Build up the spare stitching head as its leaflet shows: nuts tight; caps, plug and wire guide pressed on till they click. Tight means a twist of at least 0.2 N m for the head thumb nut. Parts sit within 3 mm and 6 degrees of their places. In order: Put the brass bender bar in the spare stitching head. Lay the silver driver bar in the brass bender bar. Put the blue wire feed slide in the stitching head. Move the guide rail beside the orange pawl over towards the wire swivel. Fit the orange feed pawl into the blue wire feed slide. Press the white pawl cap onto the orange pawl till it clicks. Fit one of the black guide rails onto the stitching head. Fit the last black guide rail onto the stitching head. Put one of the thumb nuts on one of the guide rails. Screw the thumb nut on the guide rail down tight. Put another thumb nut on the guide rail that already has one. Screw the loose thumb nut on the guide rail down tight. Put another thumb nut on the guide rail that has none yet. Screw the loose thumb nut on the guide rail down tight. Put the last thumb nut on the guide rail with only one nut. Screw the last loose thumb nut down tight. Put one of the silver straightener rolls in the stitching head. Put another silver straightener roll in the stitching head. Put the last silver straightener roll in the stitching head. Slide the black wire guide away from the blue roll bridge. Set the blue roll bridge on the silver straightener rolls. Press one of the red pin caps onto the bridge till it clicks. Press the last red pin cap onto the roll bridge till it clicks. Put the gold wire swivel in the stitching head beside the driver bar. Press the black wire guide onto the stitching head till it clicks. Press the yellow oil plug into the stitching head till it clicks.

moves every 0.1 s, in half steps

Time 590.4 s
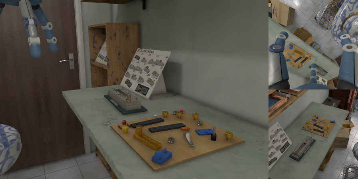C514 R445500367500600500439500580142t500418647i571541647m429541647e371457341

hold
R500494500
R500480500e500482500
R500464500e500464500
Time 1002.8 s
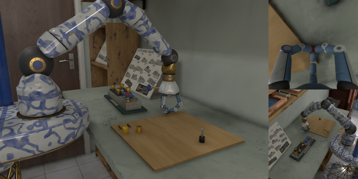C514 R541581487499600500556500583010t500487633i512507633m489506633e482466462

R494500512
Rt500502498i497498498m503499498
R500500503t500500499i499500500m501500500
Rt500499500i501501500m499501500
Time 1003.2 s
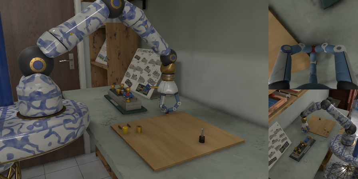C514 R540581489500600500556500583010t500487632i512507633m489506633e482466463

Rt500498500i502501500m498501500
Rt500497500i503502500m497502500
Rt500494500i505503500m494503500
Ri505503500m495503500
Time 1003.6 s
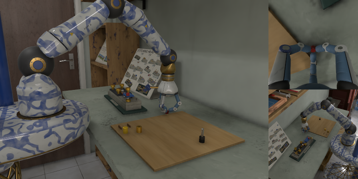C514 R540581489499600500556500583016t500483632i514508633m486508633e482466463

Rt500496500
Ri502501500
hold
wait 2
R500504500501500502500
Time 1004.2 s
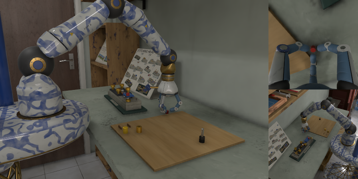C514 R540581489499600500556500583024t500480632i518510633m483510633e482466463

R500506500
R500506500
R500504500
hold
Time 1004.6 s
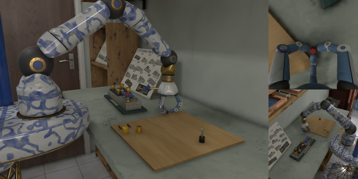C514 R540583489499600501556500583024t500480632i518510633m483510633e483467463

R500502500
Rt500503500i498499500m503499500
Rt500505500i496497500m505497500
Rt500505500
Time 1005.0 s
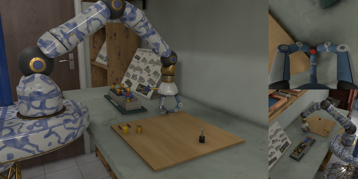C514 R540583489499600501556500583021t500482632i516510633m485509633e483467463

Rt500504500i496497500m505497500
Rt500504500i495498500m505497500
Ri495498500m505497500
Rt500500499i497499498m502499498
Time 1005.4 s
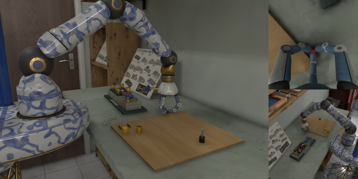C514 R540583489499600501556500583012t500486633i513507634m488507634e483467463

Rt500502497i494497495m506497494
Rt500505495i491495492m509495491
Rm509495493
Rt500505497i493496495m507496495
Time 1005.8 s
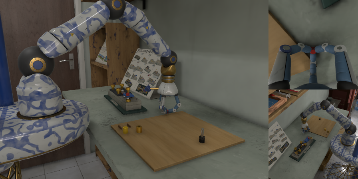C514 R540583489499600501556500583011t500486631i512507632m489506631e483467463

hold
hold
Ri493495495
hold
hold
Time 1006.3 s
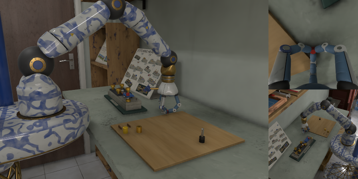C514 R540583489499600501556500583011t500486631i512506632m489506631e483467463

R499490498
R497480500500498500500
R489466506500492500500
R475456513500482500500
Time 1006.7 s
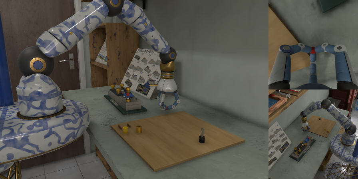C514 R538578490499600501553500585011t500486631i512506632m489506631e481465462

R450452527500462500500
R427452539500442500500
R416454545498428501500
R413458547498420501500e452458498
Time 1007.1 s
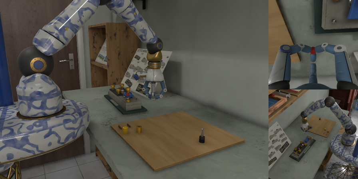C514 R523568498499600500511500599011t500486631i512506632m489506631e472455461

R413462547500414503500e453464497
R410462547501412502500e457468492
R410462547501416502500
R413464547500422500500
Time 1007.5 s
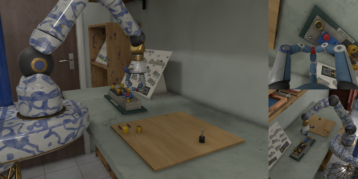C514 R504559508499600501450499587011t500486631i512506632m489506631e462447459

R420472544498436501500
R430484537500450503500
R453504524500468503500
R478516514501484502500
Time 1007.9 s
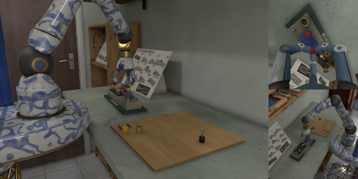C514 R491558515498600500425499566011t500486631i512506632m489506631e457445460

R494518505501494502500
R497512500
R500506500
hold
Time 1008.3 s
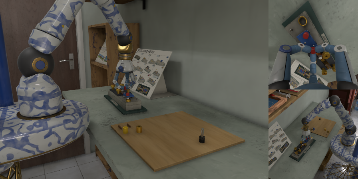C514 R491560515498600500424498565011t500486631i512506632m489506631e458446461

hold
hold
R499508498
R496514498499500498500
R496514498m506495496
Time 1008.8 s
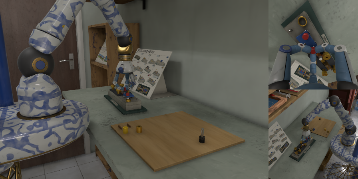C514 R491562515498600500424499565011t500486631i512506632m489506631e458446461

R497510500
R500510500
R500510500
R500506500
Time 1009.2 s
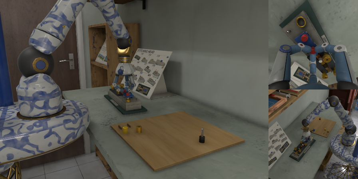C514 R490564515499600499424499565011t500486631i512506632m489505632e459447462

hold
hold
R500504500t500507496i491493493m509495494
R500510500t500511493i486490488m514492489
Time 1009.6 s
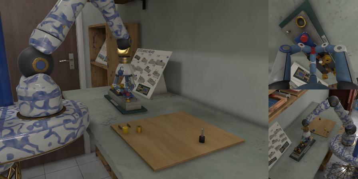C514 R490565515499600500424499565011t500486631i512506632m489505632e459447463

R500512500t500512492i484489486m516491487
R500510500
R500512500
R502514499
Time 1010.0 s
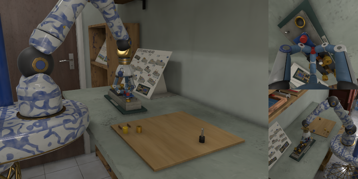C514 R490566515499600500424499565010t500486631i512506631m489505631e460448463

hold
R502514499500500500500i482491486m517491486
hold
hold
R500506500
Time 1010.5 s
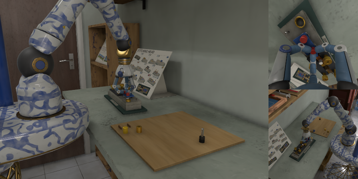C514 R490566515499600500424499565010t500486631i513506631m489506631e460448463

R499498498
R499496498
R499494498
hold
R500494500
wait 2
R500498500t500506496i490495493m510495493
R500500500t500501500i499500500m501500500
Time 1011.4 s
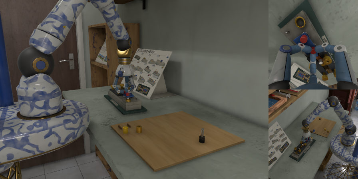C514 R490565515499600500424499565010t500486631i512506632m489506632e460448463

Rt500499500i501500500m499500500
Rt500498500i501501500m498501500
Rt500498499i502501499m498501499
Rt500497500i502501500m498501500
Rt500497500i503502500m497501500
Rt500498500i502501500m497502500
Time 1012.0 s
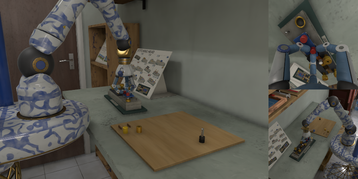C514 R490566515499600500424499565019t500482631i516508632m486507632e460448463

Rt500499500i501501500m497502500
Rt500500501
Ri501501501m499501501
Rt500500501
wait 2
R500478497
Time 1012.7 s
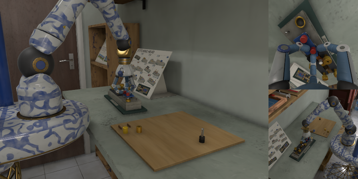C514 R490566515499600500424499565022t500481632i517509633m483509633e460448463

R500460490500502500500t500497500i502502500m498502500
R506456458500510500500t500496500i503502500m496502500
R515468427500518500500t500496500i503502500
R519486404500526500500
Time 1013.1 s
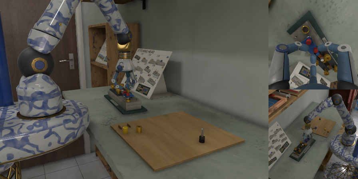C514 R492558507499600500429499570028t500478633i519511633m481511633e455442455

R517504395498530501500
R518516393498532501500
R520518393498534501500
R519518391498536501500
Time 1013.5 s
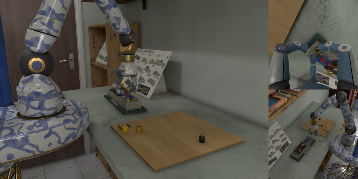C514 R496560484499600501448499585030t500477632i520512633m480511633e452439446

R519518391497538500500
R520518393497538500500
R519518394498536501500
R519518394498534501500
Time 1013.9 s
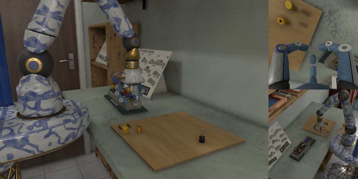C514 R500564461499600500473499596030t500477632i520512633m480511633e453438440

R519516394497532500500
R518516403497526500500
R514516415499520498500
R511514437499514498500
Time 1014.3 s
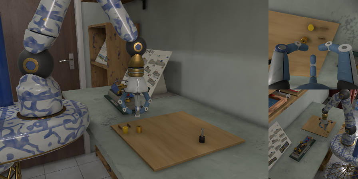C514 R504567440499600500492500600030t500477632i520512633m480511633e456439434

R508512460497510500500
R505510479
R503510490
hold
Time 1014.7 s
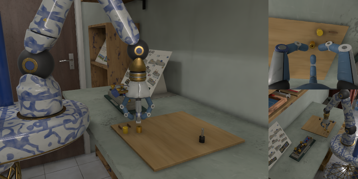C514 R505570435498600499497501600030t500477632i520512633m480511633e458440432

hold
hold
R503504500502500499500
R504508502
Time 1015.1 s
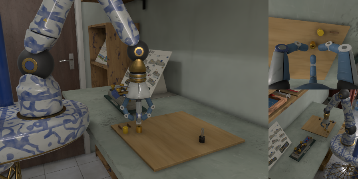C514 R505571434499600500497500600030t500477632i520512633m480511633e459440432

R506510501
R506512501
R503518500
R501524502
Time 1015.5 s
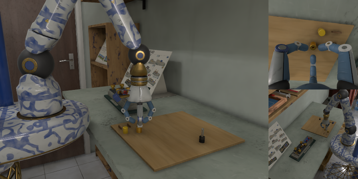C514 R506574435499600500497500600030t500477632i520512633m480511633e462442432

R500522500
R500516500t500504500i497498500m503499500
R500510500t500506500i496497500m505498500
R500506500i496497500
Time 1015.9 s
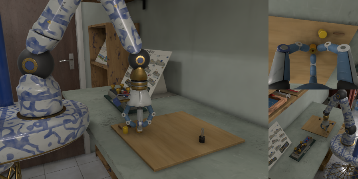C514 R506577435499600500497500600024t500481632i518510633m482510633e465444432

Rt500504500i495497500m505497500
Rt500503500i495498500m504497500
R500500500t500503500i495498500m504497500
Rt500499500i499500500m502499500
Rt500501498i496498497m504498497
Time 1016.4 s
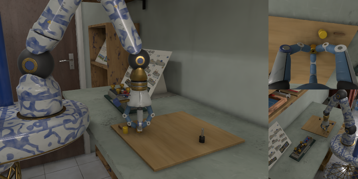C514 R506578435499600500497500600016t500484633i514508634m486508633e465444432

Rt500504497i493496495m507496495
Rt500505497i492495494m508496494
Rt500504498i494497496m506497496
Rt500503498
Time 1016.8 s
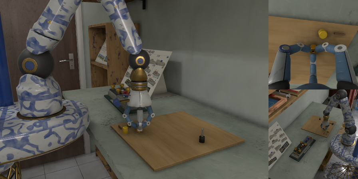C514 R506578435499600500497500600014t500484632i513507632m487507632e465444432

hold
R500498500
R500490500
R500480500
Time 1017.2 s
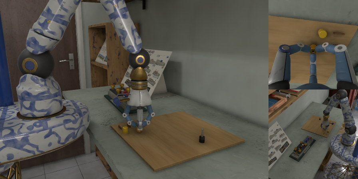C514 R506576435499600500497500600014t500484632i513507632m487507632e465443432

R498460504500496500500
R495444514500492500500
R489436543500486500500
R482442570501480502500t500504498i493496496m506497496
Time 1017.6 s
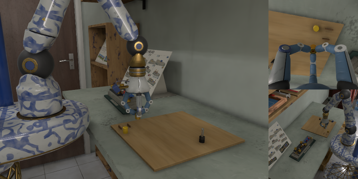C514 R505565441500600500489500599014t500484632i513507632m487507632e455438433

R478458591501476502500i493496495m507497495
R476476602500472500500t500505497i492495494m508496494
R477486607500470500500
R475488608501470502500m508496495
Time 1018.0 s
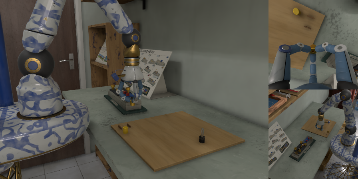C514 R500559463500600499469501595014t500484631i513507632m487507632e449436438

R474490606501468502500
R474490606503468500500
R474490606503466500500
R474490606502464499500
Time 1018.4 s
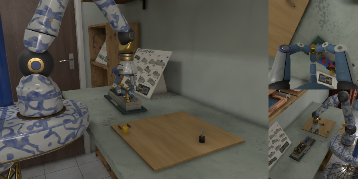C514 R494557485499600500447500585014t500484631i513507632m487507632e450437445

R475490608500464500500
R475488608501464502500
R475488608503464500500
R474488606502466499500
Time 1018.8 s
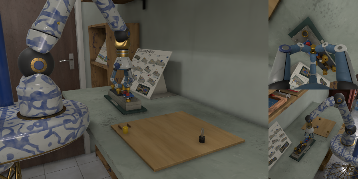C514 R488555509499600499426500567014t500484631i513507632m487507632e453441453

R474490606502466499500
R475490608503466500500e512526553
R474488606503466500500
R474488606502468499500
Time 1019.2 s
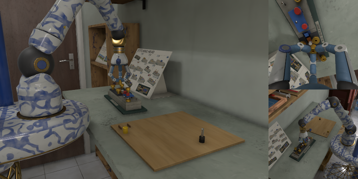C514 R483553531499600499412500547014t500484631i513507632m487507632e456447465

R474488606502468499500
R475490608502470499500
R475496608502472499500
R476508602502474499500
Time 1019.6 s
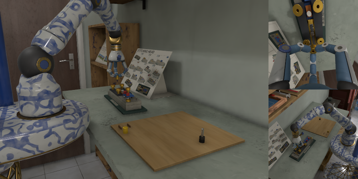C514 R477552554500600499404500526014t500484631i513507632m487507632e458457479

R481532581503478500500
R486552555503482500500
R493552528502488499500
R497540510502494499500
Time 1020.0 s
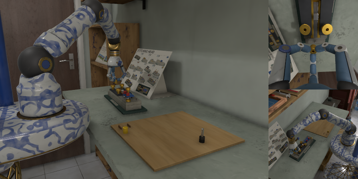C514 R475561565500600499401500515014t500484631i513507632m487507632e459468490

R500524500
R502514499
R502508499
hold
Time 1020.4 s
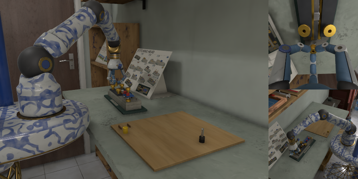C514 R475564565500600500401500515014t500484631i513507632m487507632e459470491

hold
hold
R496504498
R493508498497500500500
R490510497494500499500
